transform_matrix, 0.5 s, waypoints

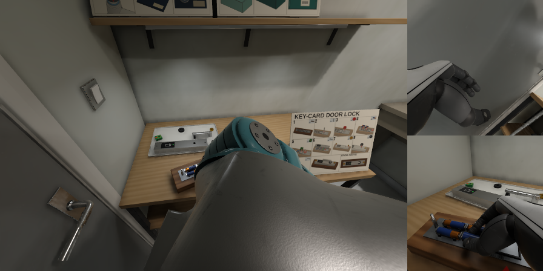R 175 -448 884, 55 42 -72, 62 -79 1, 3, tips 16 33 124, 16 59 126, 6 44 66. L 117 267 790, 34 -92 -18, -94 -35 -1, 38, tips 15 -20 124, 21 -74 125, 4 -74 125. Base. Head -76 40. Camera 81 -82 1395, 19 -74 -65, -97 -25 0
right matrix: 0.558 0.617 0.554 0.175 0.448 -0.787 0.425 -0.448 0.698 0.011 -0.716 0.884; gripper: 0.003; thumb: 0.016 0.033 0.124; index: 0.016 0.059 0.126; middle: 0.006 0.044 0.066
left matrix: 0.055 -0.938 0.341 0.117 -0.168 -0.346 -0.923 0.267 0.984 -0.006 -0.177 0.790; gripper: 0.038; thumb: 0.015 -0.020 0.124; index: 0.021 -0.074 0.125; middle: 0.004 -0.074 0.125
base: 0.000 0.000 0.000
head: -1.321 0.707

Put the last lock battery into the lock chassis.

right matrix: 0.581 0.589 0.562 0.181 0.424 -0.808 0.409 -0.455 0.695 0.000 -0.719 0.905; gripper: 0.011; thumb: 0.016 0.028 0.124; index: 0.015 0.065 0.126; middle: 0.006 0.044 0.068
left matrix: 0.056 -0.938 0.341 0.117 -0.168 -0.346 -0.923 0.267 0.984 -0.006 -0.177 0.790; gripper: 0.039; thumb: 0.015 -0.019 0.124
